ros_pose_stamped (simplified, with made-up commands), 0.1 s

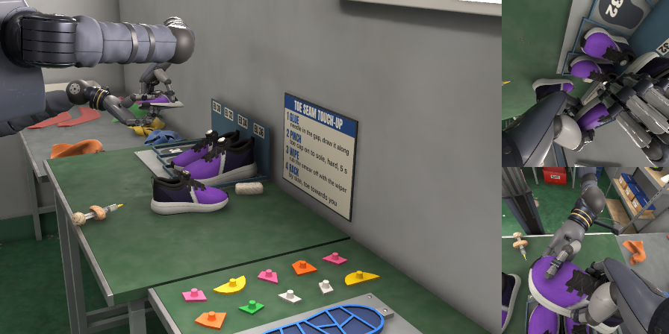R 550 -51 1098, -9 -40 -91, -42 85 -33, 58, tips 15 6 124, 22 80 125, 4 78 125, -12 79 121, -28 79 109. L 487 -89 1111, 41 -84 36, -8 36 93, 18, tips 15 -30 124, 21 -65 124, 4 -61 124, -12 -55 120, -28 -88 109. Base. Camera -666 -1238 1504, 77 54 -34, 57 -82 0
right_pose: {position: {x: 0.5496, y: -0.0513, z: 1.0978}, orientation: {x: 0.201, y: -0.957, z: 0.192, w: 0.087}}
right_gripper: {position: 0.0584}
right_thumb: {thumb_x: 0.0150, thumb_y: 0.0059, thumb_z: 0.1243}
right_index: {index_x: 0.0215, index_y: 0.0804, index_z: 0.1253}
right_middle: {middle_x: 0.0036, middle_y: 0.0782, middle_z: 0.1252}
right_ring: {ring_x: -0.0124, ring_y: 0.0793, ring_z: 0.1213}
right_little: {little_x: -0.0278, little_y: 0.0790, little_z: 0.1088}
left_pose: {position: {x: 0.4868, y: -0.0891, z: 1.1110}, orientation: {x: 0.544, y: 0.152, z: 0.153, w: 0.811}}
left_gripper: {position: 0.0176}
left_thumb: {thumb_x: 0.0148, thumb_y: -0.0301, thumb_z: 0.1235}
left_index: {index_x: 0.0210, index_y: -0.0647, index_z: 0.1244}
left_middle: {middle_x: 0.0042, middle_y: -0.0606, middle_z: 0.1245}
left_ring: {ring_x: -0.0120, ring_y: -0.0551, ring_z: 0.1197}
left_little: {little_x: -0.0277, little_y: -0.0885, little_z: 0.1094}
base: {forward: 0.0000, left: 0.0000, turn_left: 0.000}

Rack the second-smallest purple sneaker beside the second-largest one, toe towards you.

right_pose: {position: {x: 0.5493, y: -0.0509, z: 1.0975}, orientation: {x: 0.199, y: -0.957, z: 0.190, w: 0.087}}
right_gripper: {position: 0.0417}
right_thumb: {thumb_x: 0.0170, thumb_y: 0.0349, thumb_z: 0.1213}
right_index: {index_x: 0.0202, index_y: 0.0691, index_z: 0.1243}
right_middle: {middle_x: 0.0038, middle_y: 0.0725, middle_z: 0.1242}
right_ring: {ring_x: -0.0124, ring_y: 0.0753, ring_z: 0.1213}
right_little: {little_x: -0.0278, little_y: 0.0764, little_z: 0.1089}
left_pose: {position: {x: 0.4868, y: -0.0899, z: 1.1119}, orientation: {x: 0.544, y: 0.150, z: 0.155, w: 0.811}}
left_gripper: {position: 0.0023}
left_thumb: {thumb_x: 0.0129, thumb_y: -0.0565, thumb_z: 0.1134}
left_index: {index_x: 0.0205, index_y: -0.0457, index_z: 0.1173}
left_middle: {middle_x: 0.0043, middle_y: -0.0509, middle_z: 0.1198}
left_ring: {ring_x: -0.0120, ring_y: -0.0544, ring_z: 0.1194}
left_little: {little_x: -0.0274, little_y: -0.0887, little_z: 0.1097}
base: {forward: 0.0001, left: 0.0000, turn_left: 0.000}
